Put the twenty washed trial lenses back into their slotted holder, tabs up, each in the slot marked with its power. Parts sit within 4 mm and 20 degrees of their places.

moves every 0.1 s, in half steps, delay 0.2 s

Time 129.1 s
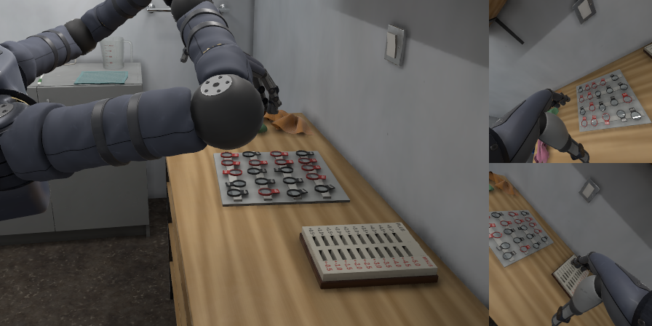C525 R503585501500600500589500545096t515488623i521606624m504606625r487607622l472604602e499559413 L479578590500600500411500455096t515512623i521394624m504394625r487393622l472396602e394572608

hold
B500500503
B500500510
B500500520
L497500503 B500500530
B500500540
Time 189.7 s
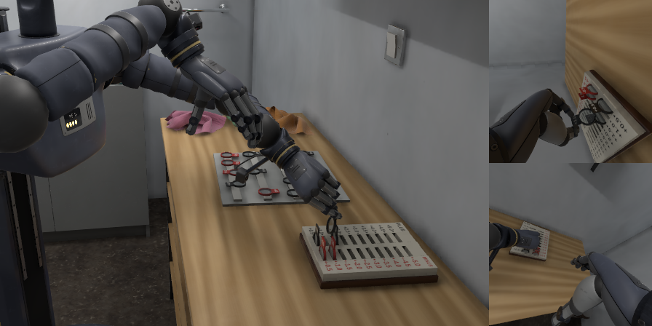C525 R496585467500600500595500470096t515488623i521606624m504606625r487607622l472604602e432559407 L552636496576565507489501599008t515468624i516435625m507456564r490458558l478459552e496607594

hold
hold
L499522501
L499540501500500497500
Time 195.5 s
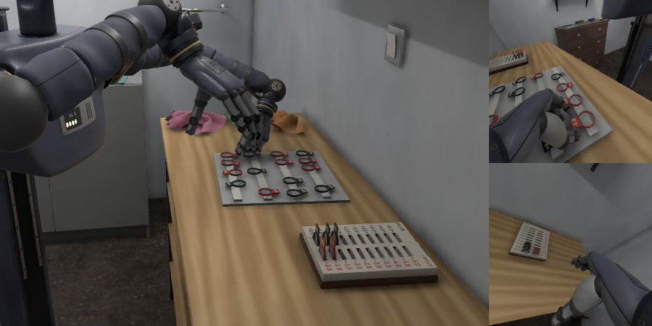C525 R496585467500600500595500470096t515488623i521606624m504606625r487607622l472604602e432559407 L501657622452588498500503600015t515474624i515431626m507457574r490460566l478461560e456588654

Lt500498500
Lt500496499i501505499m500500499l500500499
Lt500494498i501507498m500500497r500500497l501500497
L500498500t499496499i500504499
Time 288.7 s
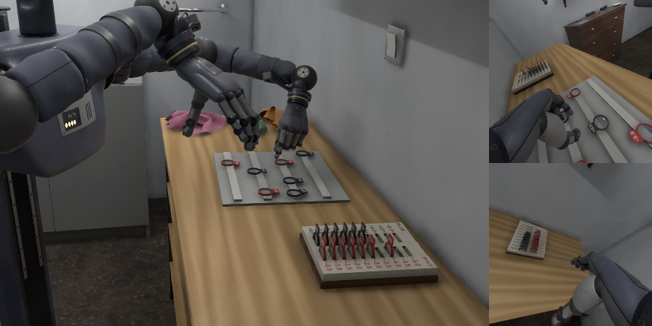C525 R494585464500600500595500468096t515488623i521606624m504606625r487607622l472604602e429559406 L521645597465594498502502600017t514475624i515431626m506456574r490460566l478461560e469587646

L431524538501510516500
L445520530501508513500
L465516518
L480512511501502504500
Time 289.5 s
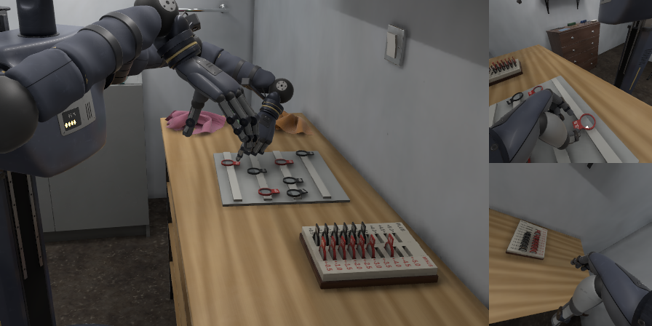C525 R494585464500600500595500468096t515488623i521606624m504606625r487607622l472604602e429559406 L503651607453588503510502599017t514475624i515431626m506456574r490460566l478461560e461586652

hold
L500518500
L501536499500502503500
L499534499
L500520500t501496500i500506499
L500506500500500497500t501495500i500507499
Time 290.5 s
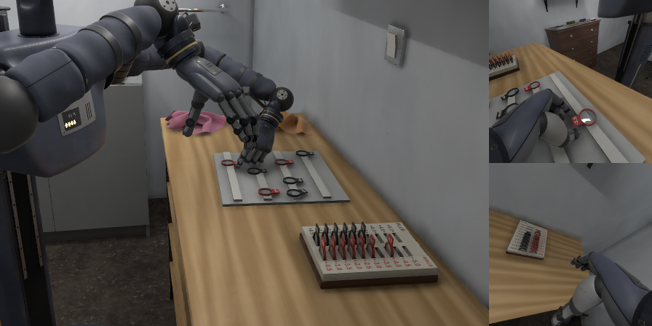C525 R494585464500600500595500468096t515488623i521606624m504606625r487607622l472604602e429559406 L503658607453588503511502599010t516472624i515436625m507456574r490460566l478461560e463588650

L500500500499500499500i500504499
L500492497m500500497r500500497
L503482492500498497500m500500497r500499498l500499498
L513470479500498494500m500500497r500499498
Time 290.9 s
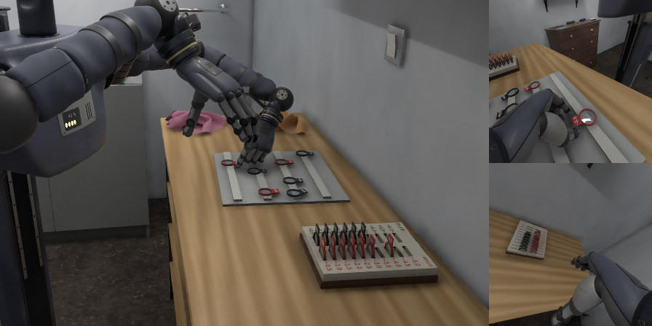C525 R494585464500600500595500468096t515488623i521606624m504606625r487607622l472604602e429559406 L503658606453588503511503599009t516471624i516437625m507456572r490460563l479461557e463588651

L523462463500498489500
L534456441497498483500
L542452426497496477500
L547452419497494475500
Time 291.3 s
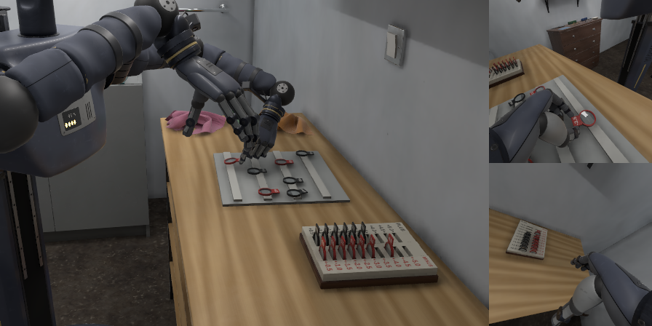C525 R494585464500600500595500468096t515488623i521606624m504606625r487607622l472604602e429559406 L508650598460592501510502600009t516471624i515437625m507456569r490459561l478460555e463586650

L548456418497494475500e528492483
L550460417497494475500
L551462415497494475500
L548464415497496475500
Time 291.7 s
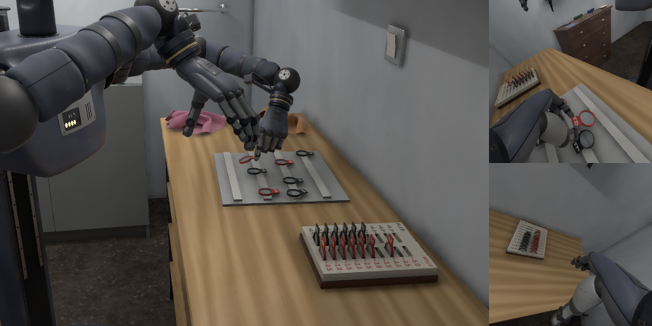C525 R494585464500600500595500468096t515488623i521606624m504606625r487607622l472604602e429559406 L518641583476597499506503600009t516471624i515437625m507456568r490459561l478460555e469585647

L550466414499496473500
L550468414499494473500
L548470412499494473500
L550472414499494473500
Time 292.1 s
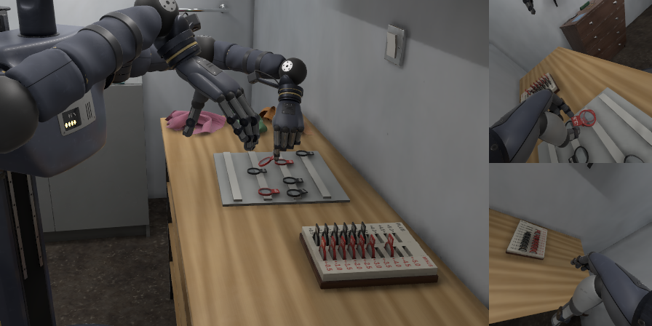C525 R494585464500600500595500468096t515488623i521606624m504606625r487607622l472604602e429559406 L531633562497600497503503600009t516471624i515437625m507456568r490459561l478460555e477586640

L551474412499494473500t500496499i501504499l500500499
L551476412499494473500t500495499i501505499m500500499r500499499e544488448
L550480411501496473500t500494499i501506499m500500498r500499498l500499499e542488443
L551480412501496473500m500500497r500499498l501499498
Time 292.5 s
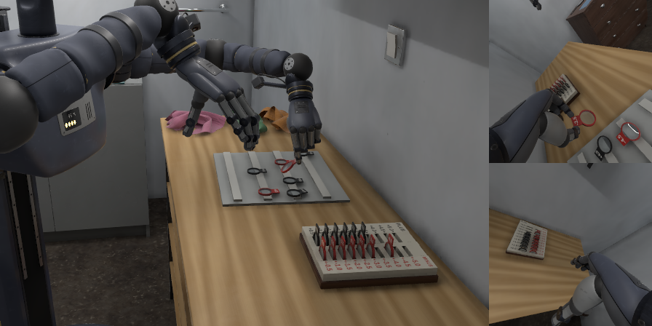C525 R494585464500600500595500468096t515488623i521606624m504606625r487607622l472604602e429559406 L541628546514599497500503600009t515471624i516437625m507456568r490459561l478460555e487585629

L551482410500494472500t501493498i501507498r500500498
L552486411500494472500r500500498
L552492411501494473500
L552496411501494473500
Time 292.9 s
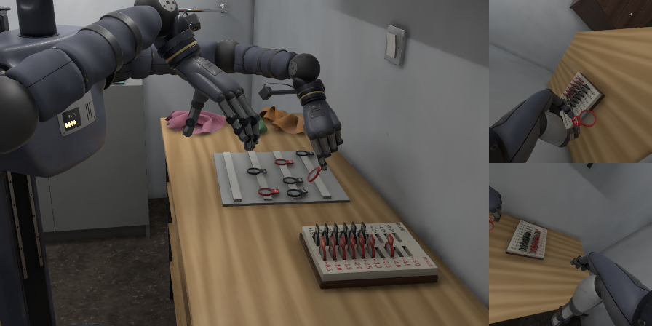C525 R494585464500600500595500468096t515488623i521606624m504606625r487607622l472604602e429559406 L554623524536593499496503600009t515470624i516438625m507456565r490458558l479459553e496584615

L552498408501494470500e527496417
L554504410501494470500e523498412
L552512411503496472500e517502410
L551528415504496473500
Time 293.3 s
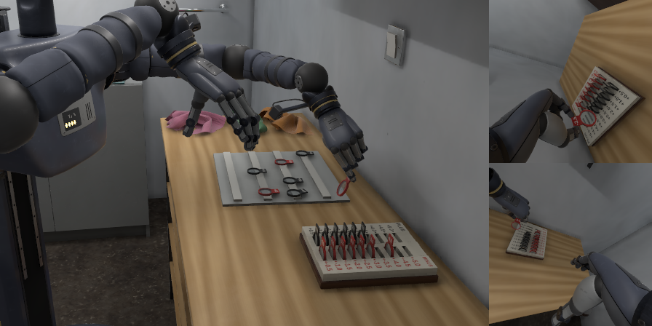C525 R494585464500600500595500468096t515488623i521606624m504606625r487607622l472604602e429559406 L567622504554584502492503600009t516470624i516438625m507456565r490458558l479459553e502584596

L548540421503494475500
L537550441501496482500
L523554466501498487500
L513544487
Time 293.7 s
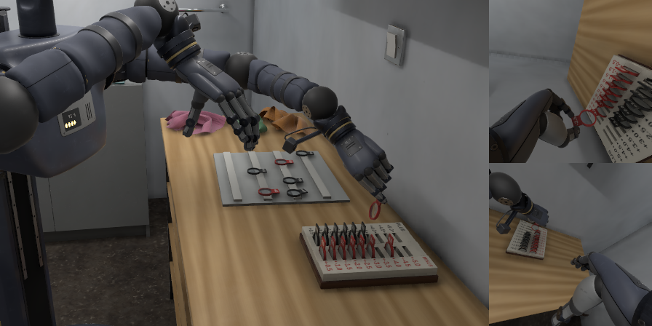C525 R494585464500600500595500468096t515488623i521606624m504606625r487607622l472604602e429559406 L577629487567574505490502599009t516470624i516438625m507456565r490458558l479459553e503588577

L503530497t500494499i500506499m500499499
L500514500t500496499i500504499m499500500r500500501
Lm500500502l500500501
Lr500500502
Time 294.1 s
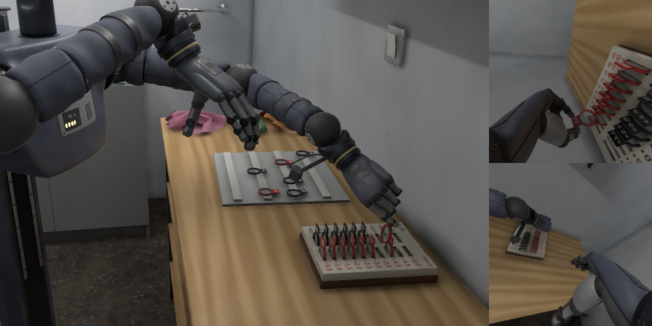C525 R494585464500600500595500468096t515488623i521606624m504606625r487607622l472604602e429559406 L578636486569572506489502599009t516471624i515437625m507455565r490458558l479459553e502592574

Lm500500502l500500502
hold
hold
L500520503
L501540504500498497500
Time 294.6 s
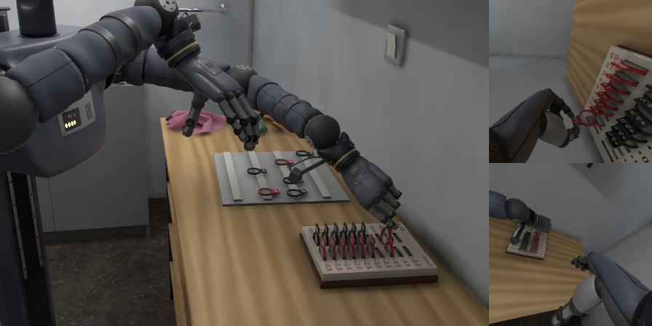C525 R494585464500600500595500468096t515488623i521606624m504606625r487607622l472604602e429559406 L578636486569572506489502599009t515471624i515437625m506456567r490458560l478459555e502592574

L500536503
L499520501
L496508499
L493504499
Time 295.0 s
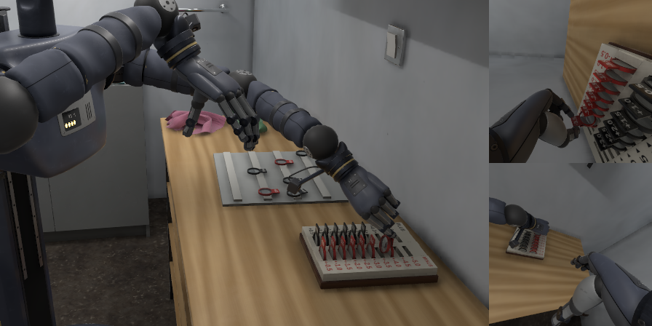C525 R494585464500600500595500468096t515488623i521606624m504606625r487607622l472604602e429559406 L578642486570571507489502599009t515471624i515437625m506456567r490458560l478459555e502595574

L493502499
L492502500
L490502499
L492504500t501497499i501503499
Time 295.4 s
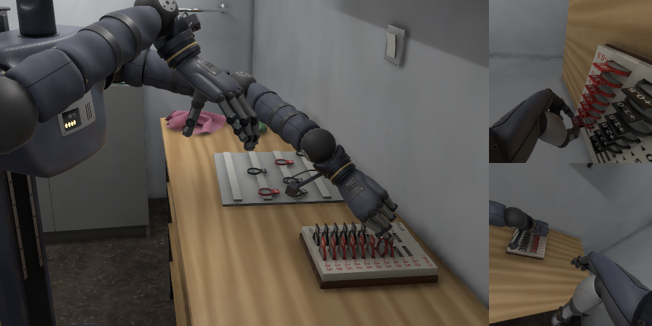C525 R494585464500600500595500468096t515488623i521606624m504606625r487607622l472604602e429559406 L577643486570571507489502599009t515471624i515437625m506456567r490458560l478459555e502596574

L492508500t500499500i500501500
L493510499t500501500i500499500
L496508499t500502500i500498500
Lt500503500i500497500
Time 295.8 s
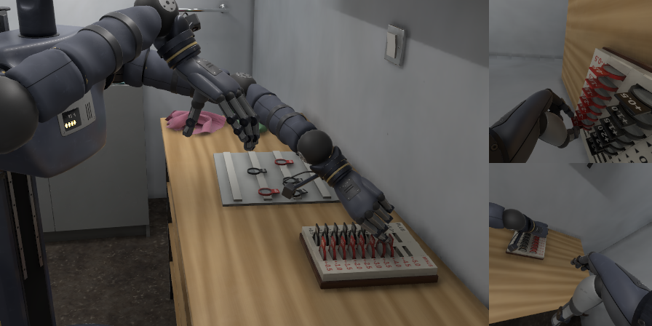C525 R494585464500600500595500468096t515488623i521606624m504606625r487607622l472604602e429559406 L575644486570571507489502599010t515471624i515436625m506456567r490458560l478459555e501597575

Lt500503500i500497500
Li500496500m500500502r500500502l500500501
Lr500502503l500501503
Lm500500502r500502503l501502503
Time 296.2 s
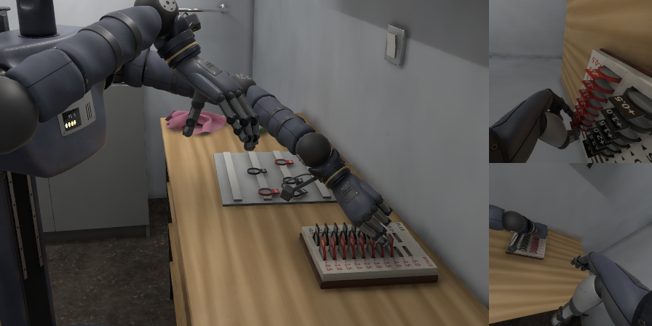C525 R494585464500600500595500468096t515488623i521606624m504606625r487607622l472604602e429559406 L575645486570571507489502599015t515474624i516433625m506456568r490458561l478459555e501598575

Lm500500502r500501503l501501503
L499496501i499500500m500500502l500500502
L499482507500500506500m500500502r500500502
L499466518499500513500m500500502l500500501
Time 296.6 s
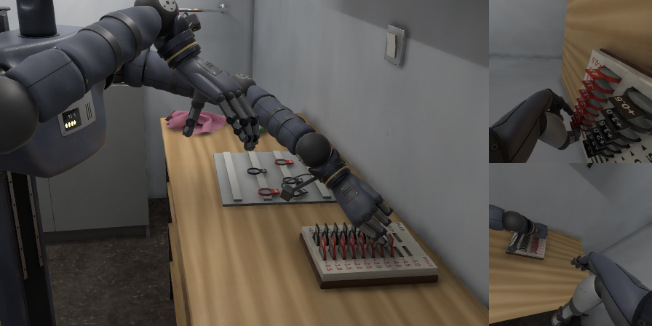C525 R494585464500600500595500468096t515488623i521606624m504606625r487607622l472604602e429559406 L575645486570571506489502599016t515475624i515431625m506456571r490460564l479461559e501597575

L499456549497502520500m500500502e510460544
L494456582497502525500m500500502
L493464600496502524500
L490478606497502520500m500500501
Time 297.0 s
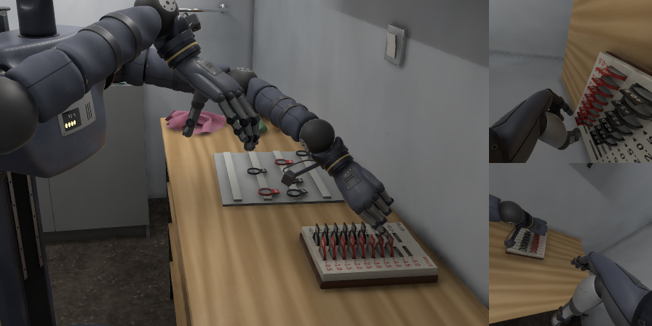C525 R494585464500600500595500468096t515488623i521606624m504606625r487607622l472604602e429559406 L574637495560580505489502599016t515475624i515431625m507456573r490460566l479461560e503591584

L489490607499502518500
L489494607499502518500
L489498607500502517500
L489500607500502514500e474496574
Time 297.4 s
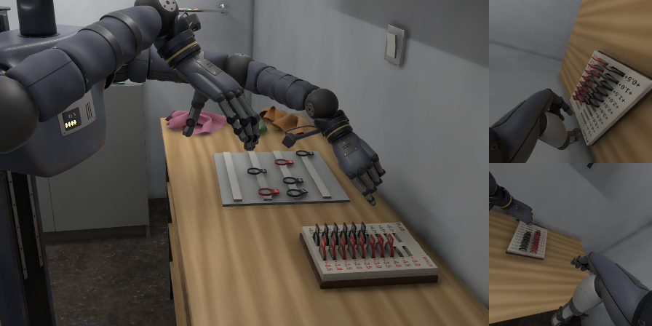C525 R494585464500600500595500468096t515488623i521606624m504606625r487607622l472604602e429559406 L571634515550587503490503599016t515475624i515431625m507456574r490460566l479461560e500589603

L489504607499502513500e470494572
L489506607499500513500
L490508606500502514500
L490508606499502513500
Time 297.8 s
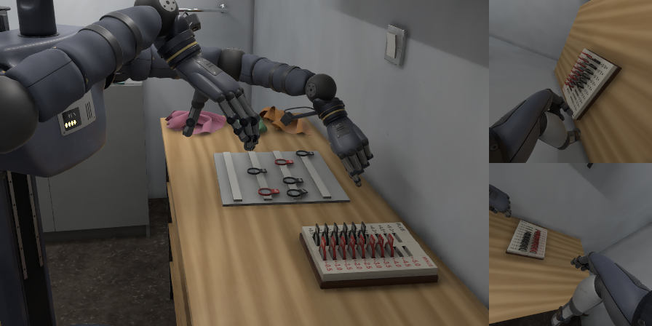C525 R494585464500600500595500468096t515488623i521606624m504606625r487607622l472604602e429559406 L568635541540592501491503600016t515475624i515431625m507456574r490460566l479461560e493589619

L489510605500502511500
L489512605500502511500
L489512605500502511500
L489512605500502511500e467494538
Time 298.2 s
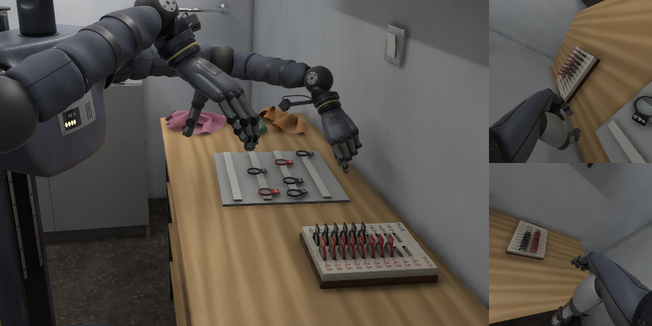C525 R494585464500600500595500468096t515488623i521606624m504606625r487607622l472604602e429559406 L565637563532595500493503600016t515475624i515431625m507456574r490460566l479461560e485590630

L489514605500502511500e475490531
L490516606500500508500
L489518605500500508500
L489518605500502508500
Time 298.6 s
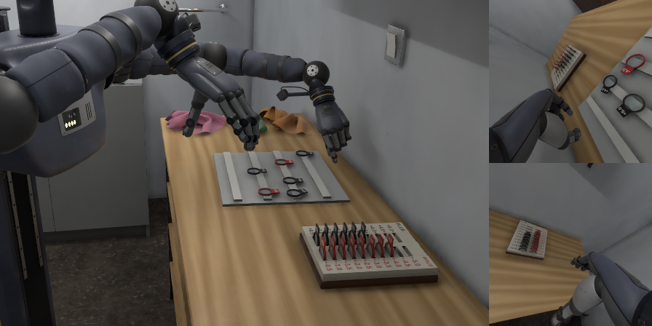C525 R494585464500600500595500468096t515488623i521606624m504606625r487607622l472604602e429559406 L563640586525597499494503600016t515475624i515431625m507456574r490460566l479461560e479589638

L489518602500502508500
L489520602500502508500
L489524602500502508500
L490526600500502508500
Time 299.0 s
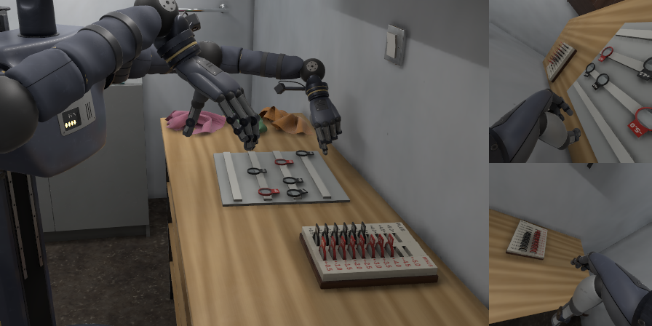C525 R494585464500600500595500468096t515488623i521606624m504606625r487607622l472604602e429559406 L560644606520598498495503600016t515475624i515431625m507456574r490460566l479461560e476590641

L490524583501502507500
L493520564
L494516542
L497514523
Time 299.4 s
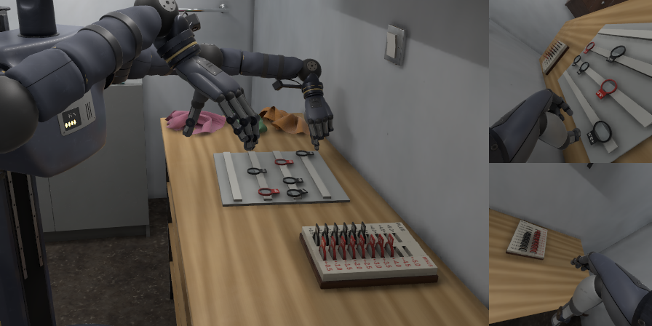C525 R494585464500600500595500468096t515488623i521606624m504606625r487607622l472604602e429559406 L558649627515599498496503600016t515475624i515431625m507456574r490460566l479461560e478592639

L497508508
hold
hold
hold
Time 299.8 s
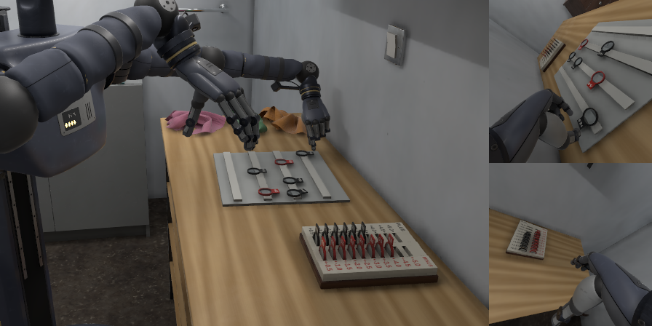C525 R494585464500600500595500468096t515488623i521606624m504606625r487607622l472604602e429559406 L557651630515599498496503600016t515475624i515431625m507456574r490460566l479461560e478592638

hold
L501518501500500503500
L503536500
L501534499500500503500
L500520500t500497500i500504500
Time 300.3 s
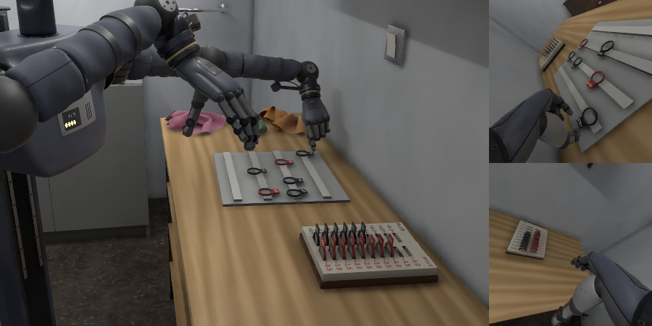C525 R494585464500600500595500468096t515488623i521606624m504606625r487607622l472604602e429559406 L557654630513599498496503600016t515475624i515431625m507456574r490460566l479461560e480594636

L500508500t500496500i500505500
L499502501500500497500i501505500
Lt500497500i501504500
L500500500t500499500i500501500
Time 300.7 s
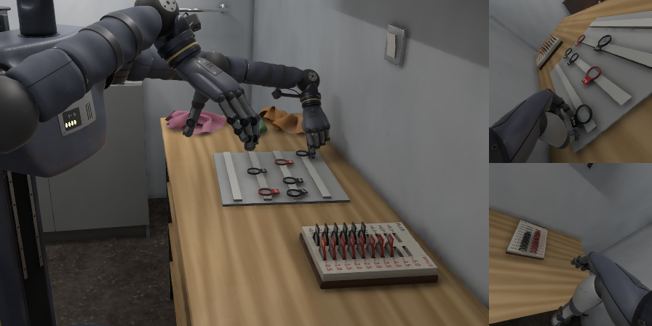C525 R494585464500600500595500468096t515488623i521606624m504606625r487607622l472604602e429559406 L557658630513599498496503600012t515472624i515434625m507456574r490460566l479461560e481595635

Lt500497500i500505499l500500499
L500498497t500494499i500507498m500500497r500500497l501500497
L501492496
L501484490500500497500t500492498i501507498m500500497r500500497l501500497e493488513
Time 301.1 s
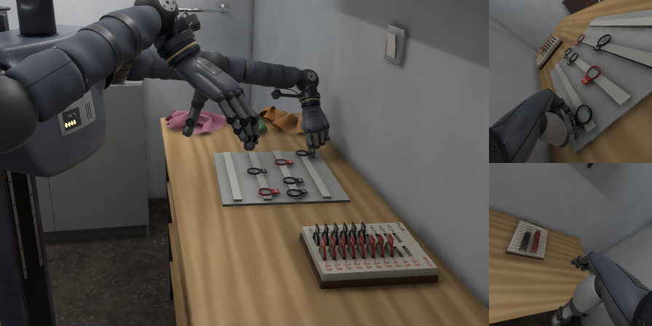C525 R494585464500600500595500468096t515488623i521606624m504606625r487607622l472604602e429559406 L557657630514599498496503600009t515471624i515437625m507456573r490460565l479461558e480595635

L503474472500500494500m500500497r500500497l500500498e482480524
L506468452500500492500t501493498m500500497l500500498
L511464426500498486500m500500497r500500497l500500498
L514464407500498483500
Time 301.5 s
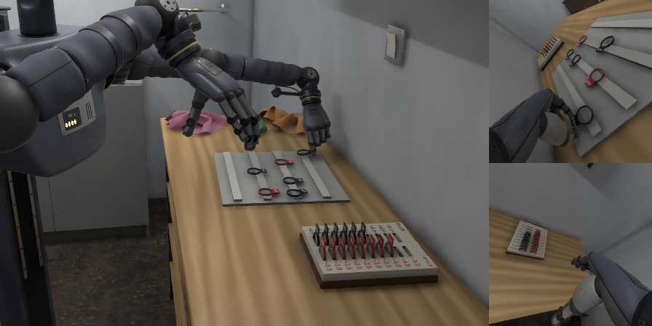C525 R494585464500600500595500468096t515488623i521606624m504606625r487607622l472604602e429559406 L558653624517598498496502600008t515470624i515437625m507456569r490460561l479461555e477592639

L516468397500498483500m500500497r500499498l500499498
L516472394501498482500
L517476393500498480500
L516478394500498480500m500499499r499499499l500499499e510494493
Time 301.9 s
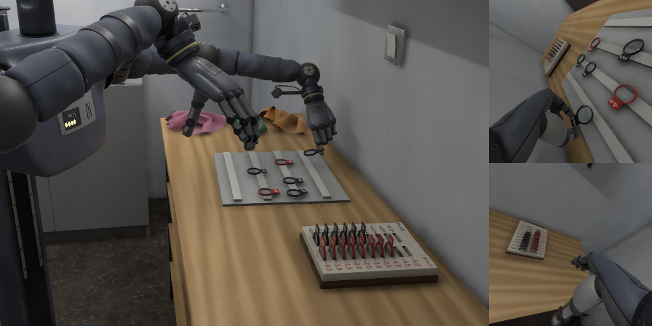C525 R494585464500600500595500468096t515488623i521606624m504606625r487607622l472604602e429559406 L562646606528596499495502600008t515470624i515437625m507456566r491460559l479460553e474590642

L516480394500498480500
L516482394500498480500
L517484393501498482500
L517484393501498482500
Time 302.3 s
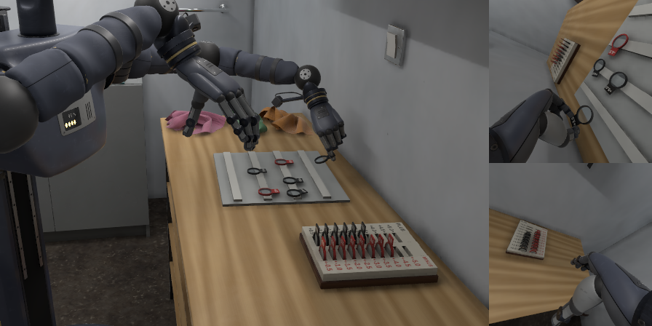C525 R494585464500600500595500468096t515488623i521606624m504606625r487607622l472604602e429559406 L566642583542591501493502600009t515470624i515437625m507455565r490459558l478459552e477590639

L516486391500498480500
L516488391500498480500e538496456
L517490393501498479500e540498449
L517490393503498480500e538502445
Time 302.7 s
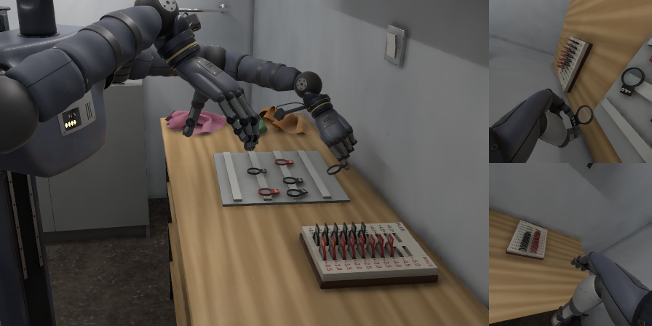C525 R494585464500600500595500468096t515488623i521606624m504606625r487607622l472604602e429559406 L570638560554584502492502600009t515470624i515437625m507455565r490459558l478459552e485591631

L516492391501498482500
L517492393501498482500
L517496393501498479500
L518498394501498479500
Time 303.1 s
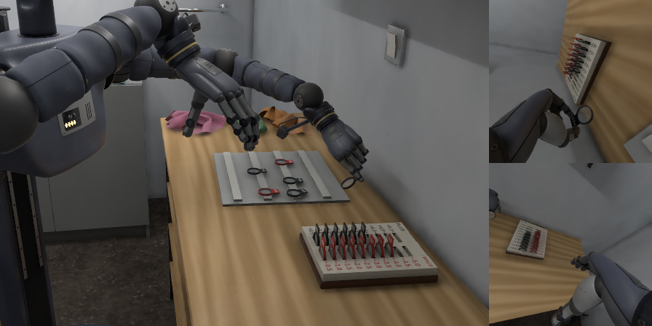C525 R494585464500600500595500468096t515488623i521606624m504606625r487607622l472604602e429559406 L574636536565576504491502600009t515470624i515437625m507455565r490459558l478459552e494592617

L517502393503498480500
L517506395503498480500
L514512412501498484500
L510514434501498487500
